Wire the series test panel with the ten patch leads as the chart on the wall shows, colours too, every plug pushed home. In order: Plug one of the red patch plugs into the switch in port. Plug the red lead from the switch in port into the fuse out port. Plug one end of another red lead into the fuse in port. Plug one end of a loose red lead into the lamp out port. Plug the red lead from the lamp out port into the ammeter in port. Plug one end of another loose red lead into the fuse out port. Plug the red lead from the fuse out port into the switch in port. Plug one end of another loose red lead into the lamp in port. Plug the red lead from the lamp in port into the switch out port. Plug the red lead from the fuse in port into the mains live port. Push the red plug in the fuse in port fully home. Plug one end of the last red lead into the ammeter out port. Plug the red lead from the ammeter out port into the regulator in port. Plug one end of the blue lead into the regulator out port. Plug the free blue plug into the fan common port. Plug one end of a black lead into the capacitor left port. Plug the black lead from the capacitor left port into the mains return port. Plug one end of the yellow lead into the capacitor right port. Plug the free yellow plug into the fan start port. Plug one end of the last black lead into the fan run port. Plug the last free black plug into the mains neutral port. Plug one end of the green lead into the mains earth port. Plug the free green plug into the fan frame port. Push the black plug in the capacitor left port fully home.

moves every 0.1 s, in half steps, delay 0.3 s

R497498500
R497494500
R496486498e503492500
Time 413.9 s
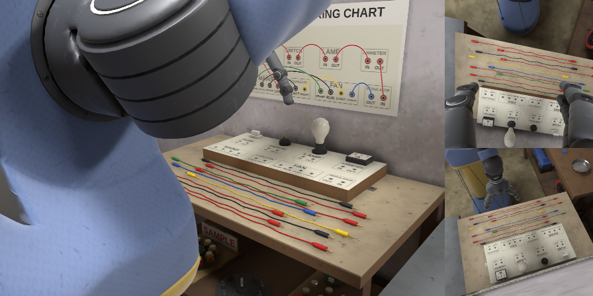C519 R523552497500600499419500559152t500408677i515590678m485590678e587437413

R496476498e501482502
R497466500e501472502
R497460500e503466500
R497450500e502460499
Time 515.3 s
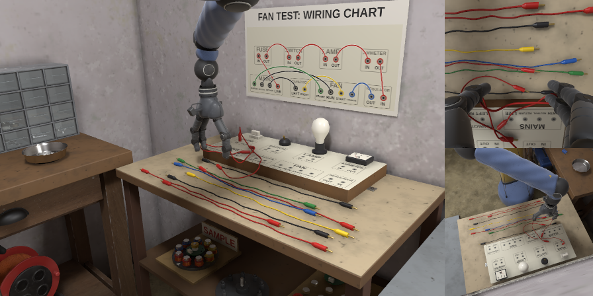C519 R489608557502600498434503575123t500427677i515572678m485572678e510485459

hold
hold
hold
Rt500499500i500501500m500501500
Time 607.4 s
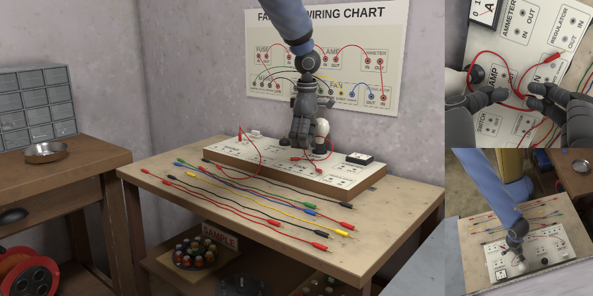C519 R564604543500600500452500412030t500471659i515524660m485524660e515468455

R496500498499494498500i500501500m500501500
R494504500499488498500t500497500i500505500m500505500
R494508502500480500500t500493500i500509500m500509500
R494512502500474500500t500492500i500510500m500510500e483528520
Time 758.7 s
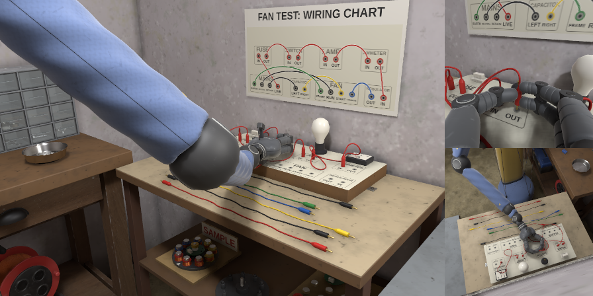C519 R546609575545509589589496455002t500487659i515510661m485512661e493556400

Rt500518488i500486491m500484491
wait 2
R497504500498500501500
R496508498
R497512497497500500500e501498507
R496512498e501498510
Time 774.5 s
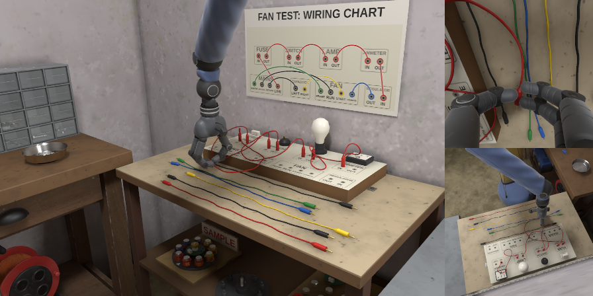C519 R488620552497599512416504446003t500487659i515512660m485512661e513469457

R499460498501510510500
R500450500501520523500
R504448502503530534500
R509452505503538544500
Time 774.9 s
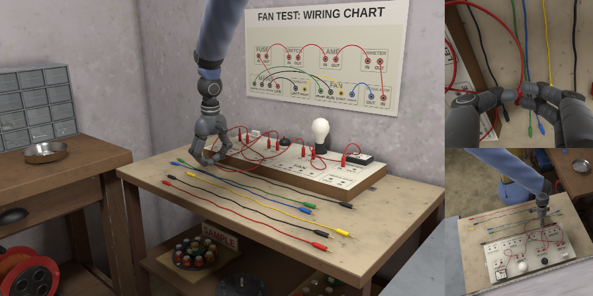C519 R488616552494599512414501450003t500487659i515512660m485512661e515467454

R511458507502542553500
R512464508504544557500e523552428
R512470508504546557500
R511474509504546557500
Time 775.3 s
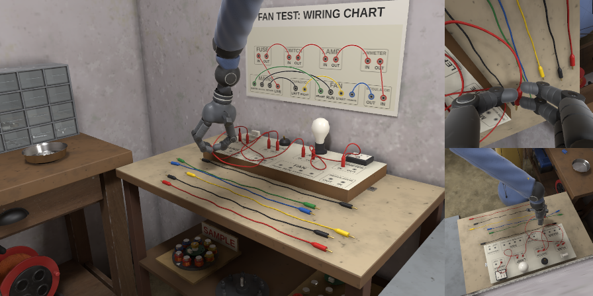C519 R489606554468593519407473475002t500487659i515512660m485512661e522472440

R511478509504544557500
R513482510504544557500
R513486510505544556500
R514488507504544554500
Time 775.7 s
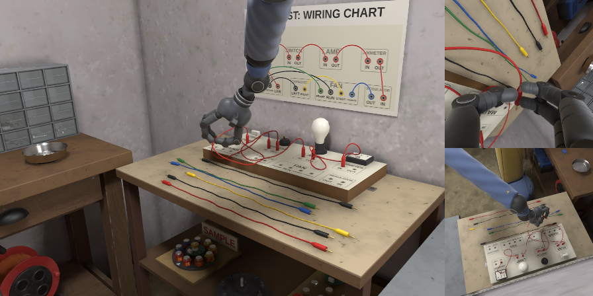C519 R491599557442573536423436505002t500487659i515512660m485512661e526486425

R512490508504542554500e483592436
R511494509506540550500e477590438
R511496509506538547500
R509498508506536547500
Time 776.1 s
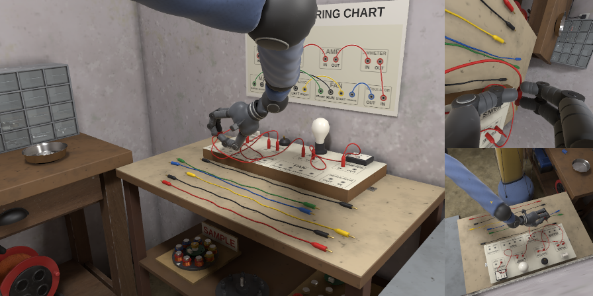C519 R494596559433550555454414522002t500487659i515512660m485512661e525501413

R509500508507536546500
R508500509506536545500
R508500509506536545500
R509500511506538547500
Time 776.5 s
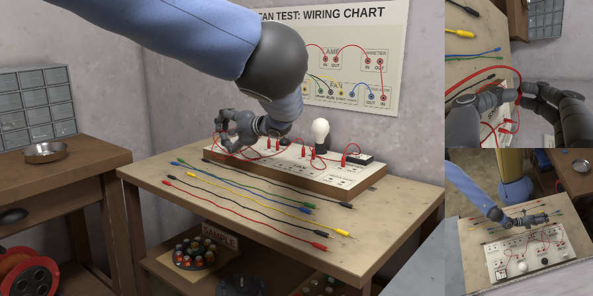C519 R497595562438522576499404527002t500487659i515512660m485512661e517524397

R511502509504540549500
R511502509506540550500
R511502509506542550500e411598468
R511502509502546553500e405596470
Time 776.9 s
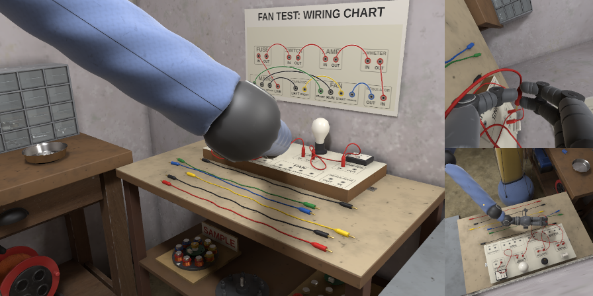C519 R501594565457502590539410521002t500487659i515512660m485512661e504545387

R511500509501548557500e396594475
R511500509499550555500
R509500508498550554500
R508502506500550552500
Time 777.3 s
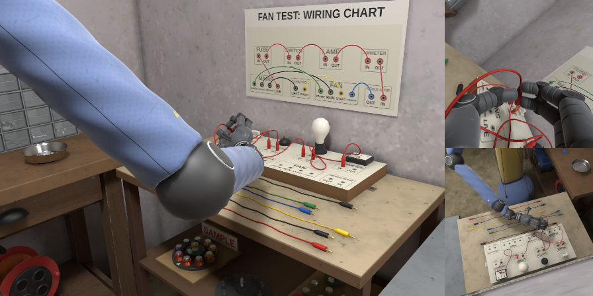C519 R505594568489491599574433502002t500487659i515512660m485512661e485564380

R507504505500552550500
R505508506499554548500e376564542
R501516504499550543500e383554554
R498524504501542533500e397542558
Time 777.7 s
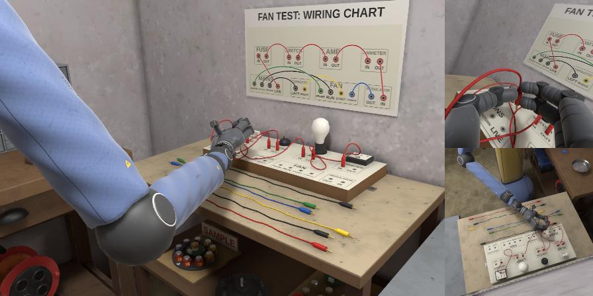C519 R509595569528496596590466473002t500487659i515512660m485512661e461580381

R497528503501532523500
R497530500500520513500
R497524500501510507500
R496512501
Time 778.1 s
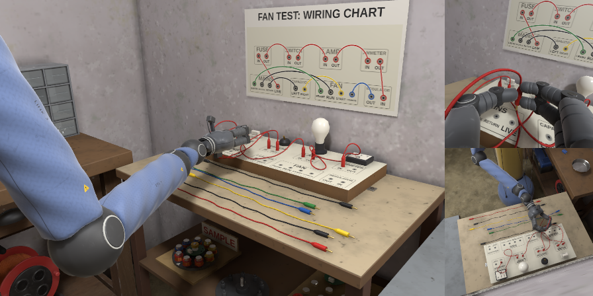C519 R511600570554506584584489446002t500487659i515511660m485512661e440589391

R497504500501502502500
hold
hold
hold
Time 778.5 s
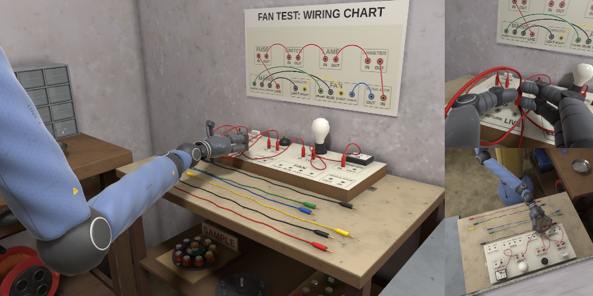C519 R511604570558508581582492443002t500487659i515511660m485512661e436590393

hold
R496502501499502498500
R494508502
R496510501
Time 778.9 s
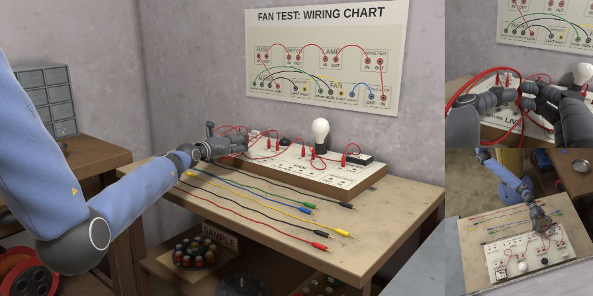C519 R511604570558508581582492443002t500487659i515511660m485512661e436590393

R498508501
R500504503
R500502503
R500502503
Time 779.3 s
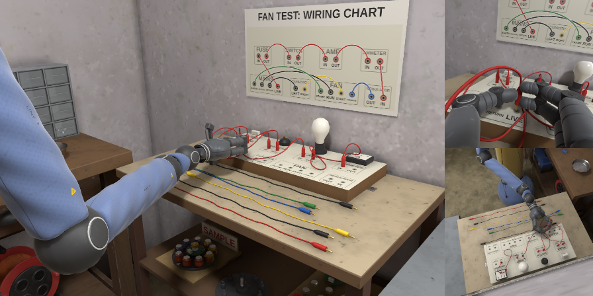C519 R511606570559508581581492442002t500487659i515511660m485512661e435590394

R500502503
R500502500
R499502498
R497502500
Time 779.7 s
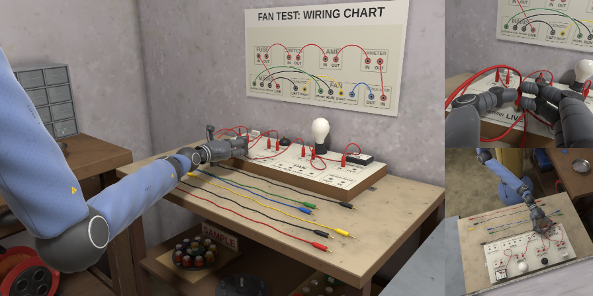C519 R511608571559508581581492442002t500487659i515511660m485512661e435590396

R497502500
hold
hold
R497500500
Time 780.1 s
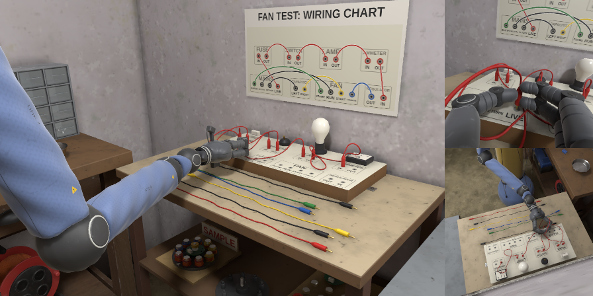C519 R511608571559508581581491442002t500487659i515511660m485512661e435590396

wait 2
R496504498
R496508498
R496512498
R496514498
R496516498e506498500
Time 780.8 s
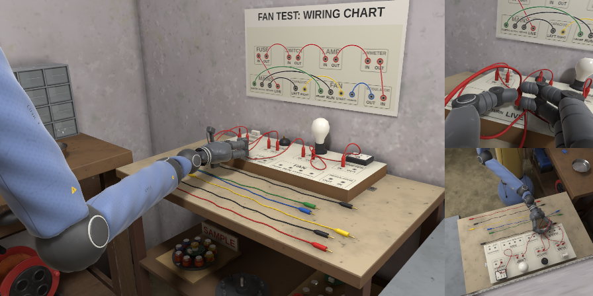C519 R511609571559508581581491442002t500487659i515511660m485512661e435590396

R496518498
R497520497
R497522497
R496522498
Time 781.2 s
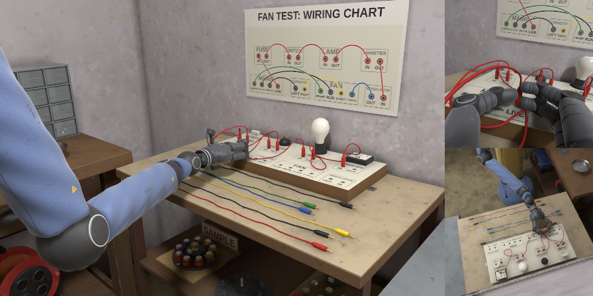C519 R511610571559507581581491442002t500487659i515512660m485512661e435590396

hold
R497512497
R497506497
hold
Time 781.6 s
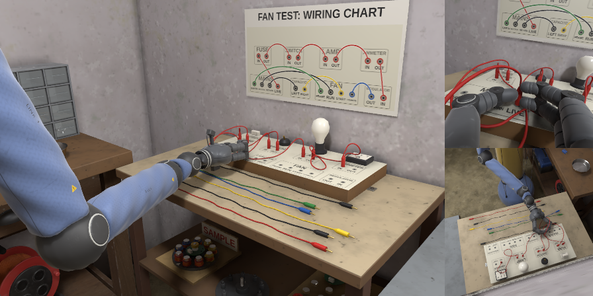C519 R511611571559507581581491442002t500487659i515512660m485512661e435590397

R496506498501500502500
hold
hold
R497502500
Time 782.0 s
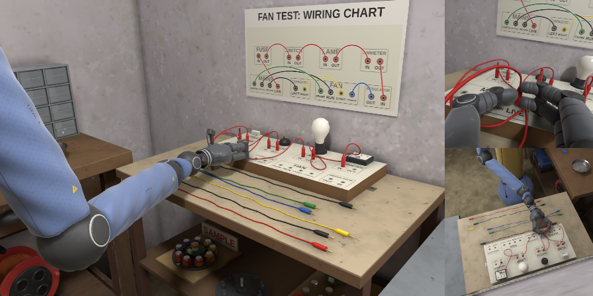C519 R511611571558508581581491442002t500487659i515512660m485512661e435590396

R497498500t500517489i500487492
Rt500512492i500491494m500488493
Rt500502497i500500498m500498497
Rt500494500i500506500m500505499
Rt500493500i500507500m500506499
Rt500493501i500507501m500507500
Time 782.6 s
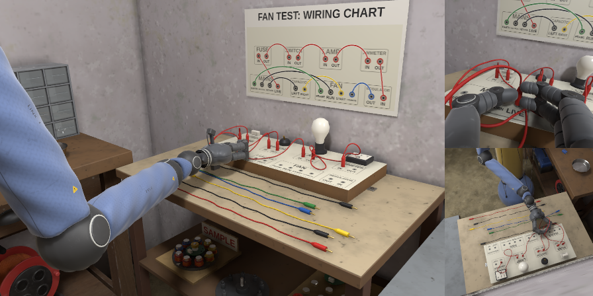C519 R511611571558508581581491442002t500487659i515511660m485512661e435590396

Rt500497500i500503500
Rm500505500
R499500498501500502500
R500498500501500510500
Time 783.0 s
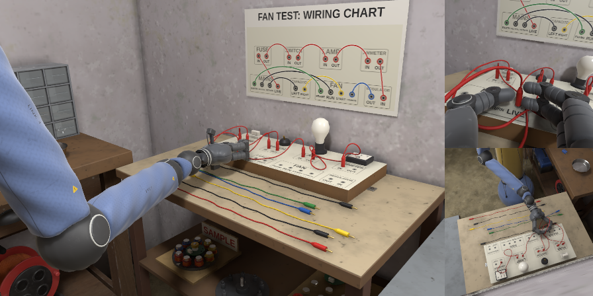C519 R511611572558508581581492442015t500480659i515518660m485517660e435590396

R504496502500500518500m500502501
R504496502500500516500m500501501
R504496502m500500502
R501496502
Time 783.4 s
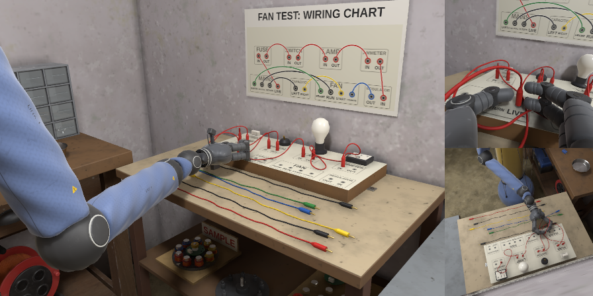C519 R511611572558511581581496442016t500480658i515518660m485520659e435590396

hold
Rt500504500i500496500m500497500
Rt500505500i500495500m500495500
Rm500495500
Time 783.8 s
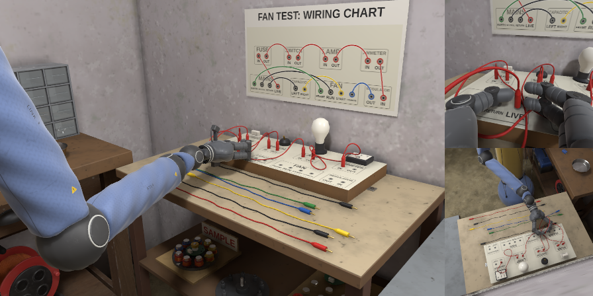C519 R513610572557514581581500442016t500480658i515518660m485520660e435590397

Rt500498500i500495500m500495500
Ri500495500m500494499
Ri500495500m500494499
Ri500495500m500494499
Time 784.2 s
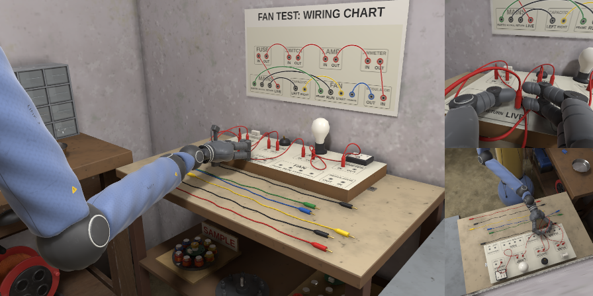C519 R512610572557514581582500442009t500484659i515514660m485516661e435590396

Ri500495500m500500499
Ri500495500
Ri500495500
Rt500505498i500498498m500496498
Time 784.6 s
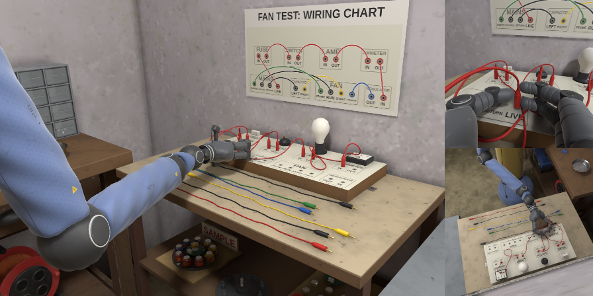C519 R513610572557514581582500442008t500480659i515509660m485512661e435590396

Rt500511495i500493495m500491496
Rt500517491i500488492m500486493
Rt500517490i500487492m500485493
Ri500486492
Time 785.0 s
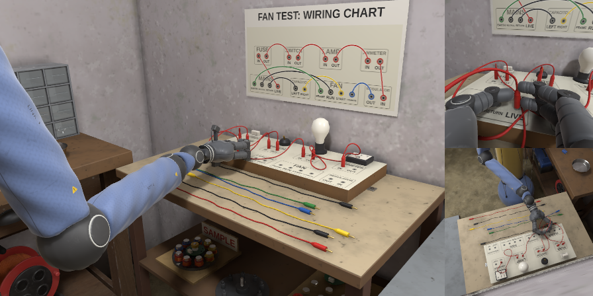C519 R513610572557514581582500442007t500480659i515507661m485513660e435590396

Rt500516491
hold
Rm500485492
hold
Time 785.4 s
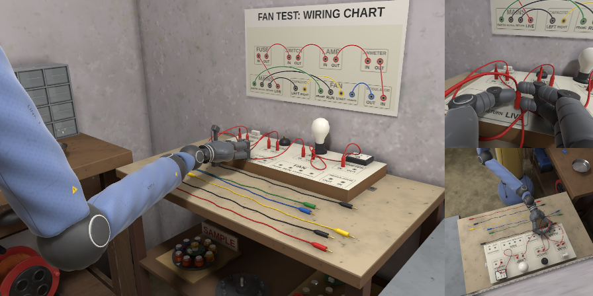C519 R513610572557514581582500442002t500484658i515506660m485511660e435590396

hold
R497500503
R497502503
R497508500
R497512500
R496516501
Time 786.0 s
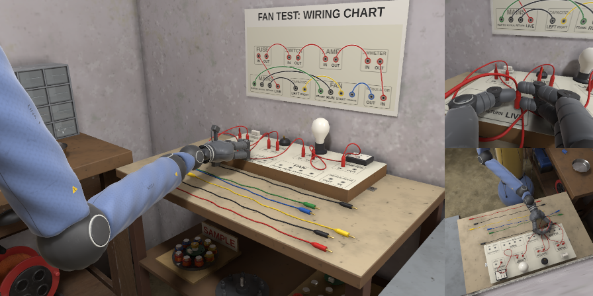C519 R513610572557514581582500442002t500484658i515506660m485511660e435590397

R496518501
hold
hold
R497508500
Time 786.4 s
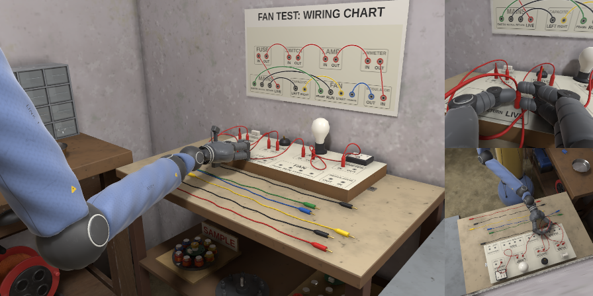C519 R513611572557514581582500442002t500484658i515506660m485511660e435590397

R497500500
hold
hold
R496500501t500515491i500488492m500487493
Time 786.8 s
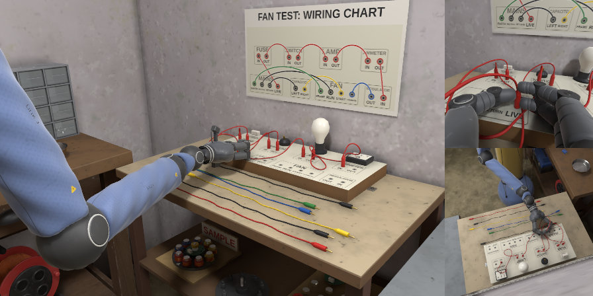C519 R513611572557514581582499442002t500484658i515506660m485511660e435590397

Rt500508496i500498497m500495497
Rt500500499i500508500m500503500
Rt500497500i500512500m500506500
Rt500496500i500511500m500506500
R499500498t500496501m500506501
Rt500498501i500502500m500506501
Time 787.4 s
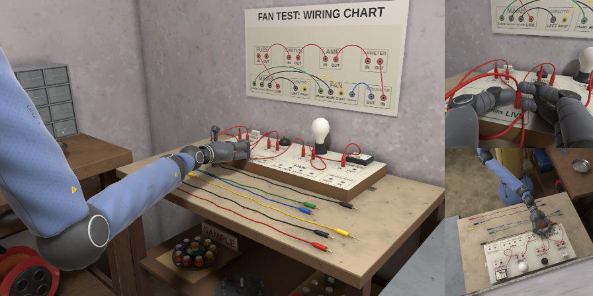C519 R512611572557514581582499442006t500484658i515510660m485513659e435590397

Rt500500501m500506502
hold
Rt500501500
hold
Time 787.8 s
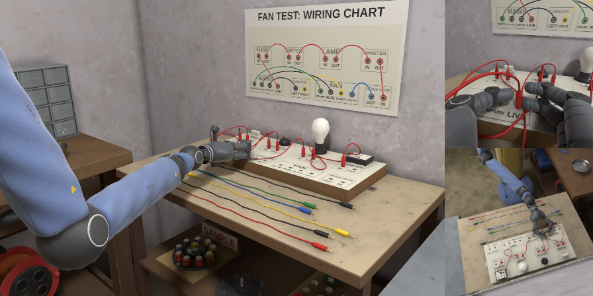C519 R512611573557514581582500442015t500480659i515518660m485518659e434590397

Rm500504502
hold
R496500493m500505503e508498494
R493498485
R484492474
R473482462m500502501
R475474448497500503500m500499500
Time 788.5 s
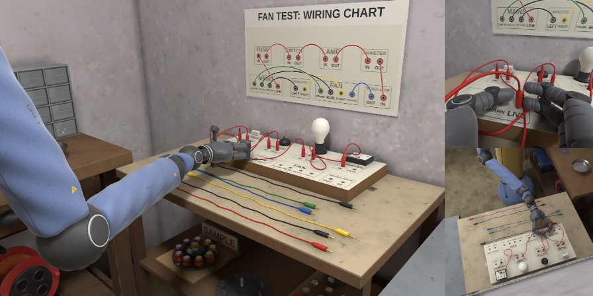C519 R512611571557514581582500442016t500481659i515518660m485520661e435590395

R484470435490500506500m500498499e506500435
R498464429483500511500t500492500i500506500m500503498e522494432
R507460424479500515500t500491499e530488436
R505452431476500518500t500491500e533486446
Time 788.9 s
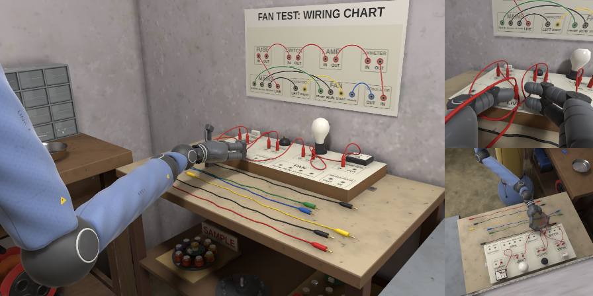C519 R507606560557519580582500442016t500481659i515518660m485521662e433591383

R495438444476498518500t500494499e534486466
R488428455477498519500t500496500e536488483
R482424466480496517500
R481428471486494514500
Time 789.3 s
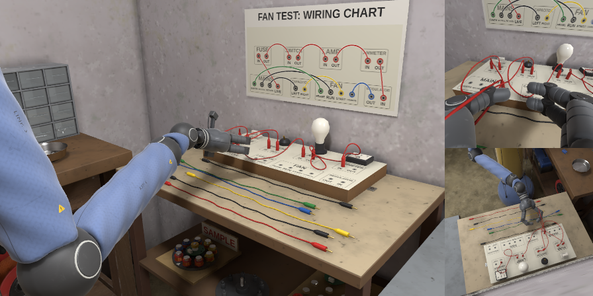C519 R510598546555540574581499441029t500473659i515524660m485525660e439589374

R479440478493492511500t500498500
R492446475503496510500
R508446469
hold
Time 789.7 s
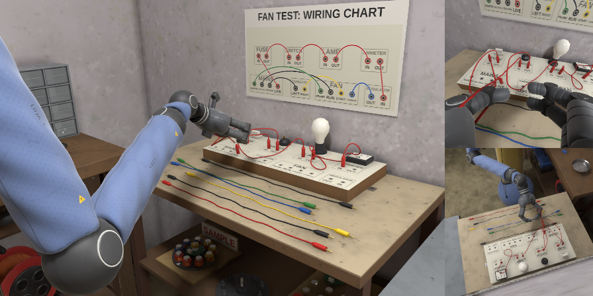C519 R507593545550557565582491444028t500474659i515524660m485525660e447587377

R521444469
hold
hold
Rt500495499
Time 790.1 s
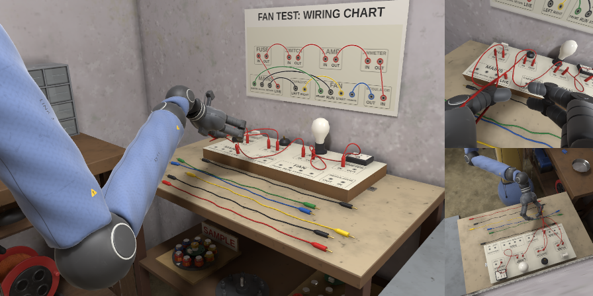C519 R505593544549559564584488447027t500475659i515524660m485525660e450585377

Rt500494499
hold
hold
hold
Rt500493500
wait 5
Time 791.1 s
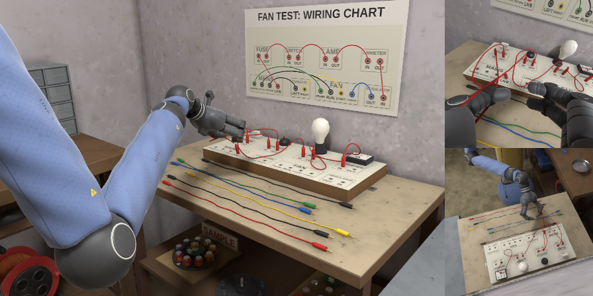C519 R505593544549559564584488447028t500474658i515524660m485525660e450585377

hold
hold
hold
Rt500493501
hold
hold
Rt500493500
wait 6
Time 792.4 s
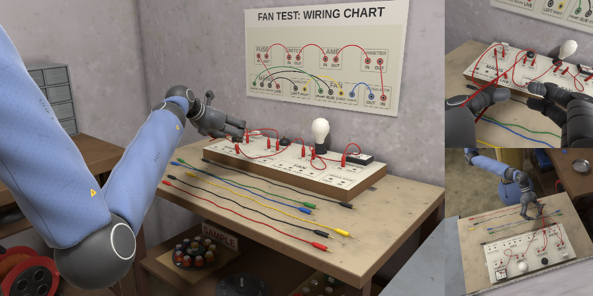C519 R505593544549559564584488447028t500474659i515524660m485525660e450585377

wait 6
Rt500494500
hold
hold
hold
hold
R524446472
hold
hold
hold
hold
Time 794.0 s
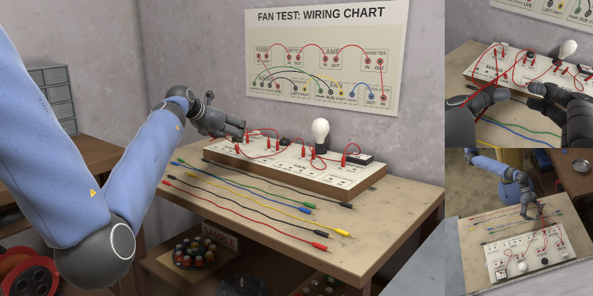C519 R505593544549559564584489446028t500474658i515524660m485525660e450585377

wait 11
Rt500494501
hold
hold
hold
hold
Rt500495500
hold
hold
hold
hold
Rt500495500
hold
hold
hold
hold
hold
hold
hold
hold
Rt500496499
hold
hold
Rt500495500
hold
hold
R517466483529508510500
R512492495539508503500e450518474
R506512510544504497500t500495501e450518474
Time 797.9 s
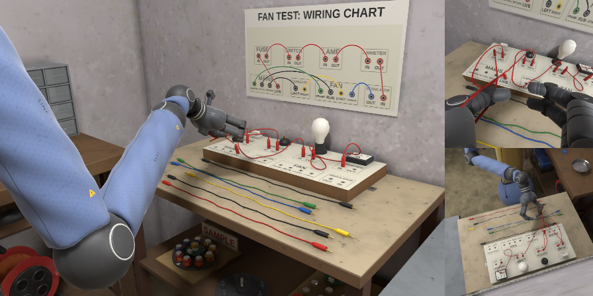C519 R505593544549559564583489446028t500474658i515524660m485525660e450586377

R496534529538494489500e462512485
R489542549531490484500e474510503
R495542554528494484500t500498501e483508520
R499530543519496489500t500500501
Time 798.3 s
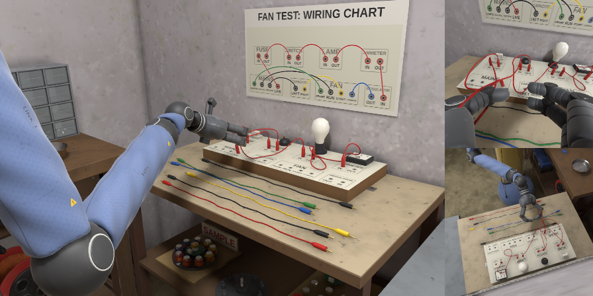C519 R507596546555544571579497439030t500472658i515524660m485525660e442588376

R500512518509496495500t500502500
R498498504t500504500
R497494500
hold
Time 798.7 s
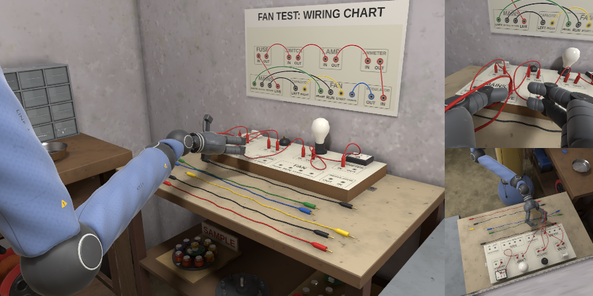C519 R507603556557527578581499441032t500470659i515524660m485525660e437590380

hold
hold
hold
hold
